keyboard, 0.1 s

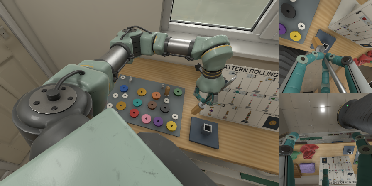R 535 229 -132, 0 100 0, -67 0 74, 142, tips 0 -82 147, 71 41 147, -71 41 147. L 285 471 321, 26 96 -9, 73 -13 67, 6, tips 0 9 146, 11 -7 145, -10 -6 146. Base. Head 48 52. Camera 694, 0 79 61, 100 0 0

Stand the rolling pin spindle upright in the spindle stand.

L> d9 f4 s10 k1 l3 x6
